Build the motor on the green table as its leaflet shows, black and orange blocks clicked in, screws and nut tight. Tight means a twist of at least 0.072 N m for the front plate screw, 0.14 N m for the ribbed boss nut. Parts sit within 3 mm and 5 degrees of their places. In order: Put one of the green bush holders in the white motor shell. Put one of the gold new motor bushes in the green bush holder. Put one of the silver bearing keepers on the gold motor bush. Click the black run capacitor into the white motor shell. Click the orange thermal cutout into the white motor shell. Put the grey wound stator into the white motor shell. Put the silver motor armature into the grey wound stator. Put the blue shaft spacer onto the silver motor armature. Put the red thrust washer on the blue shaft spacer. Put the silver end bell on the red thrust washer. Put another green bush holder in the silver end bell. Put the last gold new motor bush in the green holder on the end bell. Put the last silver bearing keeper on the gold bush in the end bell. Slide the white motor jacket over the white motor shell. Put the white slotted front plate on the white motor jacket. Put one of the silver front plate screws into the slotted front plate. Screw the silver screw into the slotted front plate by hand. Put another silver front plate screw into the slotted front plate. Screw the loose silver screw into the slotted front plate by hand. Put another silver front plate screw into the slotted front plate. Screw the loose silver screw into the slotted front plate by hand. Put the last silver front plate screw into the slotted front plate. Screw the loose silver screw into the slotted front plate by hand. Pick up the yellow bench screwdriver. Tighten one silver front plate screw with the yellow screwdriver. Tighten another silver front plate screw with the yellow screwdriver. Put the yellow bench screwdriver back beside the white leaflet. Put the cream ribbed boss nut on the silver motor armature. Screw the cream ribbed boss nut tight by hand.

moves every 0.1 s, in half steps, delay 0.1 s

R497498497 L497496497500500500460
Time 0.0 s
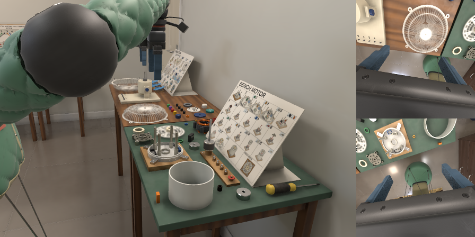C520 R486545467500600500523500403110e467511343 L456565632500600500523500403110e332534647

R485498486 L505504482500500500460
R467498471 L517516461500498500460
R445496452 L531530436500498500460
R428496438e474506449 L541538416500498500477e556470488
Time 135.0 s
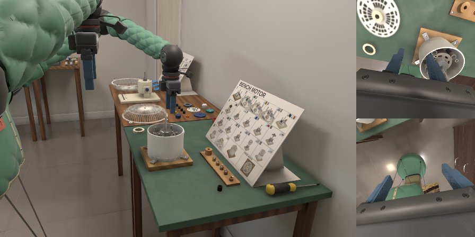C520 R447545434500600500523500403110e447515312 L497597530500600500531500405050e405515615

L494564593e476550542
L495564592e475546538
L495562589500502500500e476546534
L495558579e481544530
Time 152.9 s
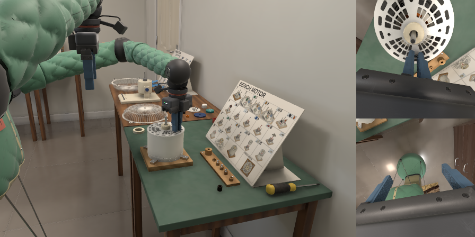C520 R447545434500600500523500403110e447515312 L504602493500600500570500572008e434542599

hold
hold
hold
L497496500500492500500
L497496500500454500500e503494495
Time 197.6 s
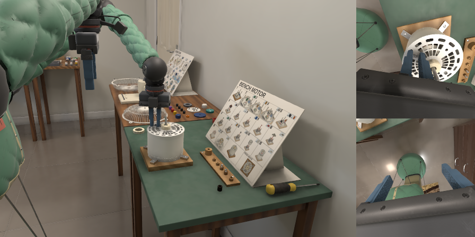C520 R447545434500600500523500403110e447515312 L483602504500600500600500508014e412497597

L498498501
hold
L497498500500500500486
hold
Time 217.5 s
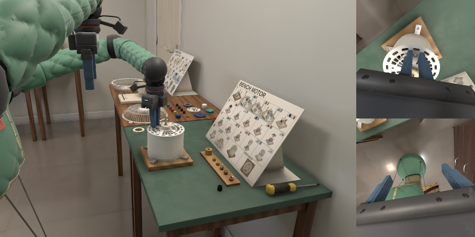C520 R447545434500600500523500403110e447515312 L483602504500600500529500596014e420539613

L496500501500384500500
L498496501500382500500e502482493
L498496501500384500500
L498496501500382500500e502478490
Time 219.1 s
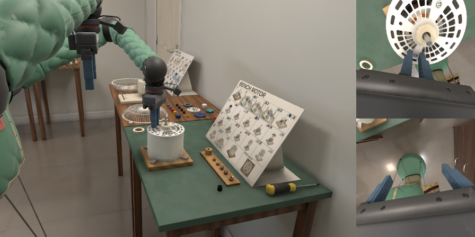C520 R447545434500600500523500403110e447515312 L483602504500600500490500401014e416518607

L497498500499384498500
L497498503500386500500e501470483
L497498503500382500500
L497498503500384500500e500466479
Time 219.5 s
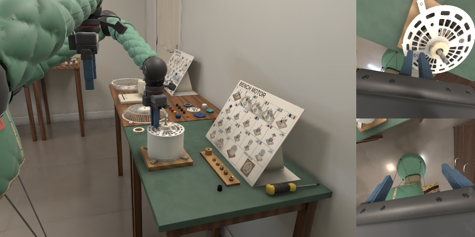C520 R447545434500600500523500403110e447515312 L483602504500600500566500425014e415510604

L497498500499384498500
L498498501500386500500e500464473
L498500501500386500500
L498500501500408500500
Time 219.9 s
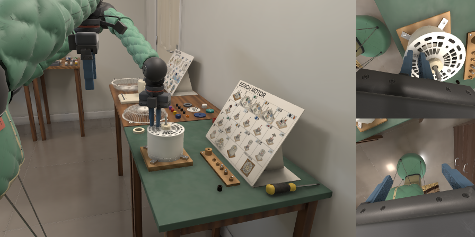C520 R447545434500600500523500403110e447515312 L483602504500600500600500499014e414502599

L497498503500452500500
hold
hold
L497500503499502498486
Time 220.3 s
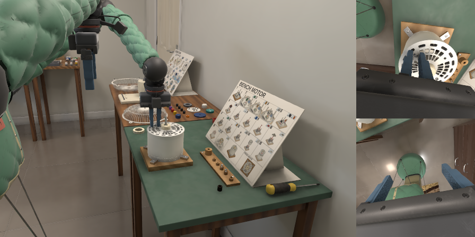C520 R447545434500600500523500403110e447515312 L483602504500600500598500520014e413500599

hold
L497500500500500500500
hold
hold
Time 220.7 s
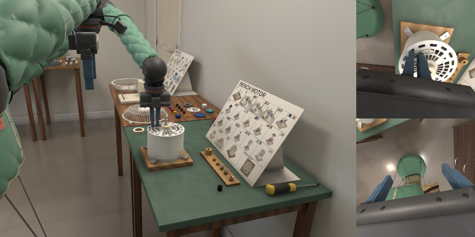C520 R447545434500600500523500403110e447515312 L483602504500600500598500520008e413500599

hold
L497500500500526500500e510512499
L497500500500570500500
L497500500500604500500e516546521
L497500500500614500500
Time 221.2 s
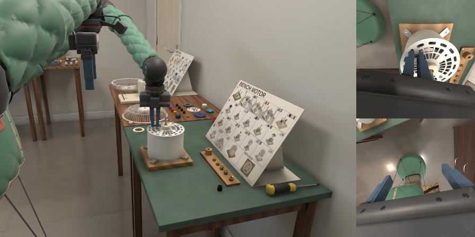C520 R447545434500600500523500403110e447515312 L483602504500600500599500489008e414504601

L497500500500618500500e516548518
L496500501498616501500
L496500501498616501500e514546517
L496500501500618500500
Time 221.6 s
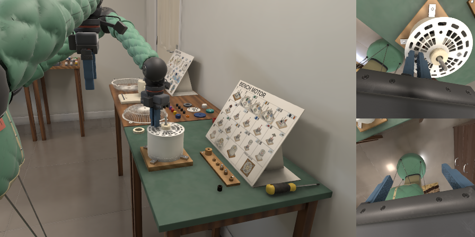C520 R447545434500600500523500403110e447515312 L483602504500600500560500420008e415512605

L496500501500620500500e515542511
L496500501500620500500
L496500501500620500500e514542509
L496500501500618500500
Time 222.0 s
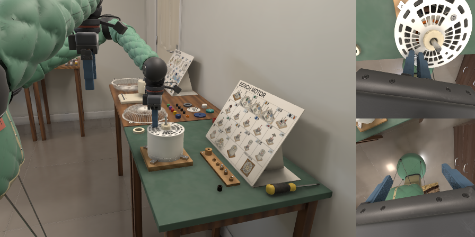C520 R447545434500600500523500403110e447515312 L483602504500600500480500402008e417520608

L496500501500616500500e512536505
L497500503500618500500
L497500503500618500500e511536506
L497500503500620500500
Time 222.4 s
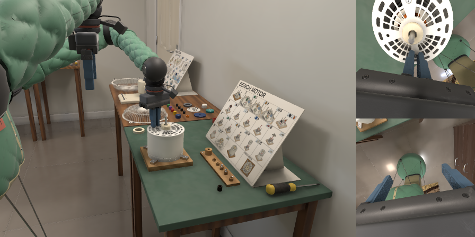C520 R447545434500600500523500403110e447515312 L483602504500600500414500448008e418526610

L497500503500618500500e511532504
L497500503502616499500
L497500503502618499500e510530502
L497500503500616500500
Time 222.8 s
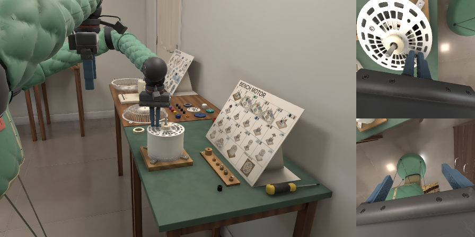C520 R447545434500600500523500403110e447515312 L483602504500600500404500528008e418531611

L497500503500620500500e510530502
L497500503500618500500
L497500503500618500500e510528499
L497500503500620500500
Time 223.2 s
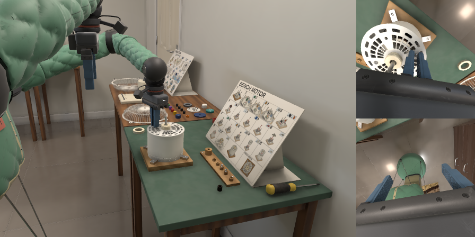C520 R447545434500600500523500403110e447515312 L483602504500600500456500590008e419536612

L497500503500618500500e508528501
L497500503500620500500
L498500501500618500500e508526501
L498498501500618500500
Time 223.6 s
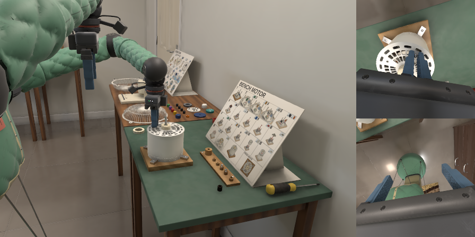C520 R447545434500600500523500403110e447515312 L483602504500600500537500593008e420540613

L498500501499592498500e506522500
L498500501499550498500
hold
hold
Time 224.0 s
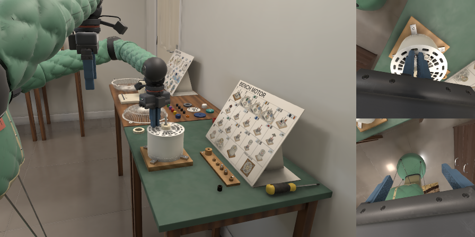C520 R447545434500600500523500403110e447515312 L483602504500600500579500562008e420542613

hold
L498498501500500500510
L498498501500500500506
hold
hold
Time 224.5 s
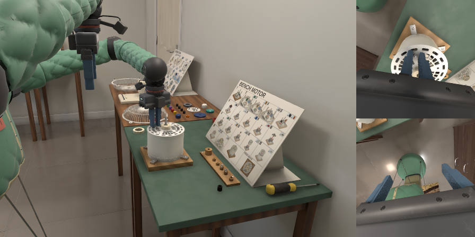C520 R447545434500600500523500403110e447515312 L483602504500600500579500562014e420542613

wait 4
L498482501500490500500
L498464501500480500500
L503446497500470500500
L508438493500464500509e505466485
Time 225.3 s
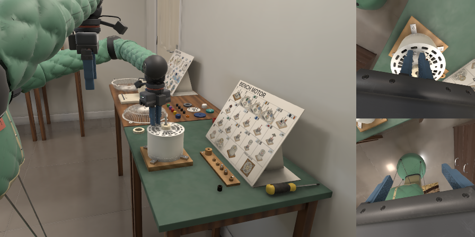C520 R447545434500600500523500403110e447515312 L483598504500600500573500569014e420539613

L516432491500460500500
L525440489500460500500
L540454481500458500500
L551472477500460500500e534484460
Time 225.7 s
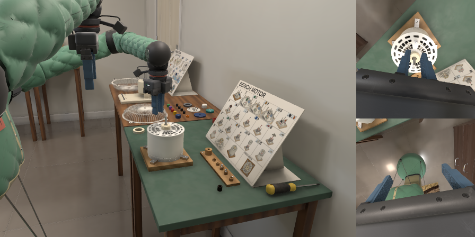C520 R447545434500600500523500403110e447515312 L488586501500600500550500586023e422532608

L557488474500460500500e539486453
L558498476500460497500
L557508474500458497500
L557514474499460498500
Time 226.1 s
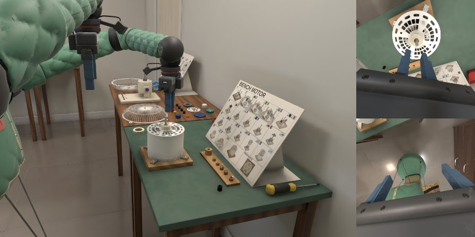C520 R447545434500600500523500403110e447515312 L500584496500600500524500597023e429529599

L556524475500460500500
L553530475500460500500e540512452
L550532478502460499500e536512456
L550532478500460497500e536514456
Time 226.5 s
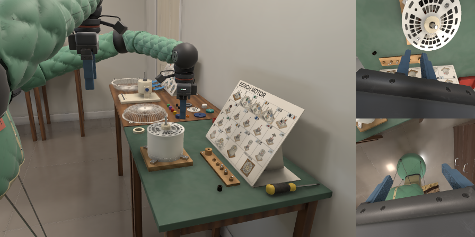C520 R447545434500600500523500403110e447515312 L512590491499600500495500600023e436531591

L547534478499460498500e536520456
L547538478499460498500
L545540482500460500500
L544540480502460499500
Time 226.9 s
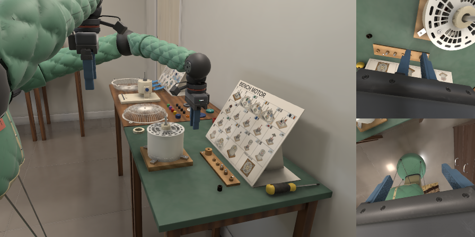C520 R447545434500600500523500403110e447515312 L522598486500600500466500594023e442534583

L544540480500460497500
L543542479499460498500e533524450
L544544480499460498500
L543540479499460498500
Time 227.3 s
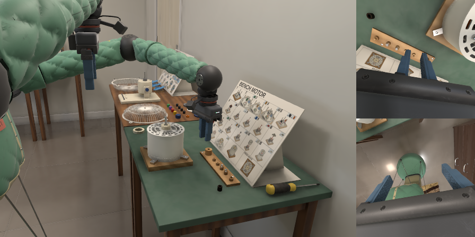C520 R447545434500600500523500403110e447515312 L532607481499600500440500580023e448537574

L542542482500460500500
L542542482502460499500
L538538483502466499500
L532530485499470498500e525524452
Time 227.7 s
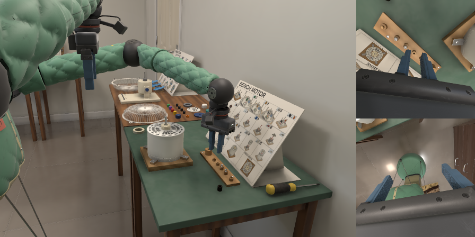C520 R447545434500600500523500403110e447515312 L541617477500600500420499561023e453543566

L521520490499478498500e518518463
L510510496500488497500e513518475
L502502499
L500498500500498500500
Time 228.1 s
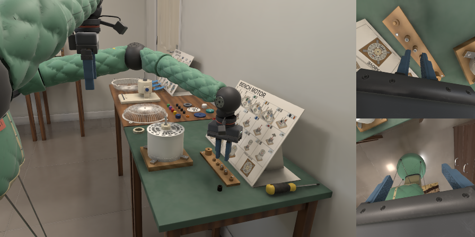C520 R447545434500600500523500403110e447514312 L545621475500600500413500549023e455544562

hold
hold
L498520504
L497538505
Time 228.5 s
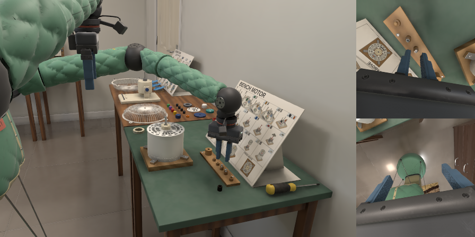C520 R447545434500600500523500403110e447514312 L546621475500600500413500549023e455545562

L498534504
L498514501
hold
hold
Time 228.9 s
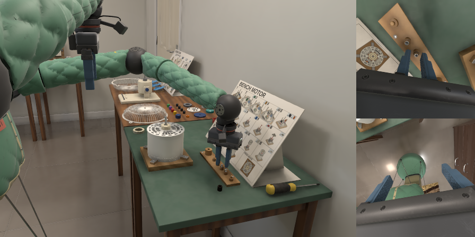C520 R447545434500600500523500403110e447514312 L546628475500600500413500549023e455548562

hold
L497496503500500500477
hold
hold
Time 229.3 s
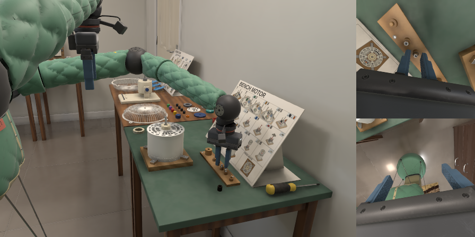C520 R447545434500600500523500403110e447514312 L545627476500600500413500549022e455548562

hold
hold
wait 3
L498468501e502492487
L498440501499498498500e501478489
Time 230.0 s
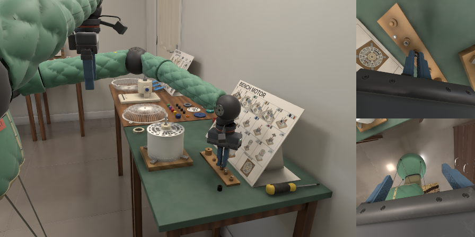C520 R447545434500600500523500403110e447515312 L545627476500600500413500549008e455547562

L494432502499484498500e498474494
L490444506500468500500e497482497
L484456512500462500500e497482500
L478460517500460500500
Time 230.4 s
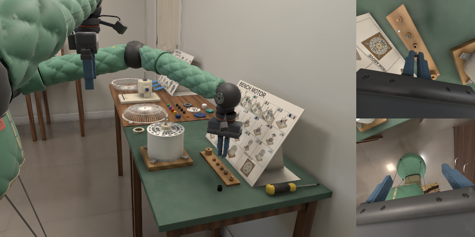C520 R447545434500600500523500403110e447514312 L544615476500600500407500536008e453540564

L470464521500458500500
L467470523498460501500
L466472525498460501500e487482519
L464474526500460500500e486482520
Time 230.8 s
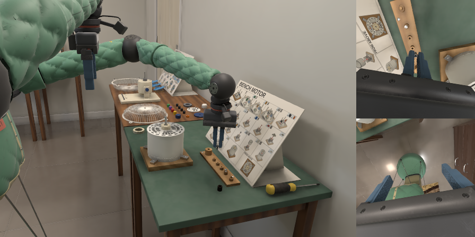C520 R447545434500600500523500403110e447515312 L539609480500600500400500508008e449534570

L464472523501460502500e485480519
L466474525501460502500
L466474525500460500500
L464474526500460500500
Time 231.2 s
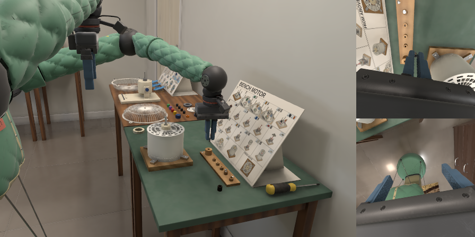C520 R447545434500600500523500403110e447515312 L532604485500600500402500478008e444528576

L464474526498460501500
L466474525498460501500e483482517
L464476526500460500500
L463478524500460500500
